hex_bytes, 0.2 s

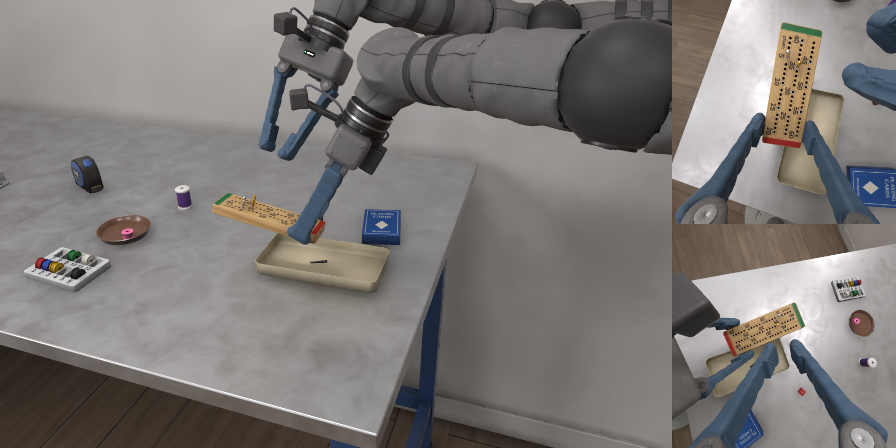R -95 323 796, -43 84 -34, -84 -23 49, 18. L -51 411 720, -48 87 -3, 22 15 96, 54. Camera 523, -1 50 87, 100 3 0

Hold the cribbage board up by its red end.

7F981281A7EB811814DAE8448BA786835880897A40
